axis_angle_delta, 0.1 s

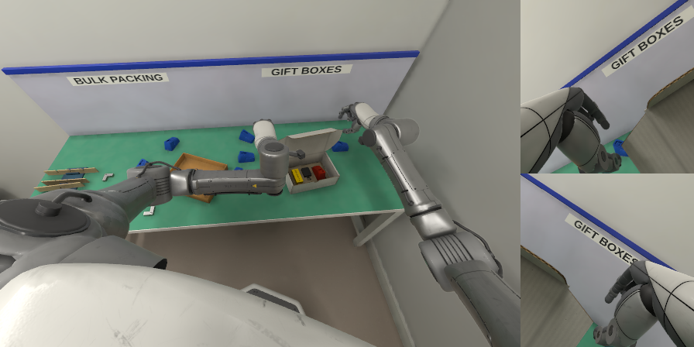R 825 -58 167, 39 34 -86, 70 50 51, 25, tips 14 22 134, 16 80 135, 7 47 80, -11 43 71. L 645 198 166, 46 24 -85, -72 -47 -52, 26, tips 14 -21 134, 16 -80 135, 7 -47 80, -11 -43 71. Base. Head 20 54. Camera 125 26 700, 55 20 -81, 34 -94 0

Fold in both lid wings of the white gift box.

right position: -0.9 0.4 0.0; rotation: 0.10 -0.26 -0.96 1.6; thumb: 0.0 0.1 0.0; index: 0.0 0.0 0.0; middle: 0.0 0.0 0.0; ring: 0.0 0.0 0.0
left position: 0.6 -0.8 0.0; rotation: -0.02 0.06 -1.00 1.0; gripper: 2.6; thumb: 0.0 -0.1 0.0; index: 0.0 0.0 0.0; middle: 0.0 0.0 -0.1; ring: 0.0 0.0 0.0
base: 0.0 0.0 0.0
head: -0.1 0.0
